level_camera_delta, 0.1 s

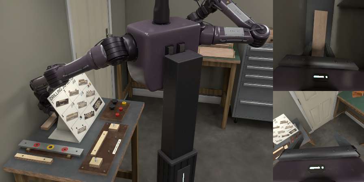R 291 452 1677, -58 66 48, 68 7 73, 110. L -511 929 1432, 9 91 39, 97 0 -23, 43. Base. Camera 968, 0 47 88, 100 1 0

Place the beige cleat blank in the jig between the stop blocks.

R500500499500500500500 L500462500500500500489 B500500500
